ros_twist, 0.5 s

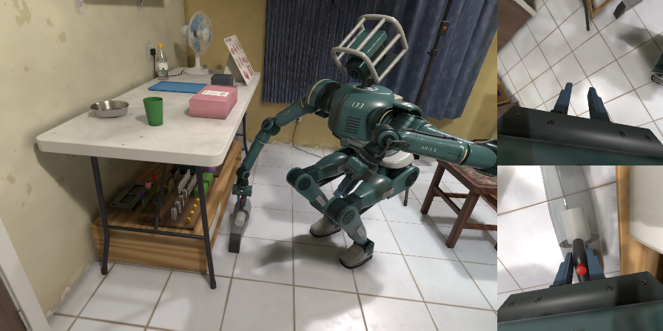R 383 -402 146, 1 -1 -100, 82 -57 1, 25. L 418 329 668, 37 -19 -91, -92 -19 -34, 30. Base. Camera 1038 859 1153, -42 -78 -47, -89 46 4

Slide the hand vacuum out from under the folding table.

right_twist: {linear: {x: -0.018, y: 0.008, z: -0.001}, angular: {x: 0.00, y: 0.00, z: 0.00}}
right_gripper: {position: 0.000}
left_twist: {linear: {x: 0.000, y: 0.000, z: 0.000}, angular: {x: 0.00, y: 0.00, z: 0.00}}
left_gripper: {position: 0.030}
cmd_vel: {linear: {x: 0.000, y: 0.000}, angular: {z: 0.000}}
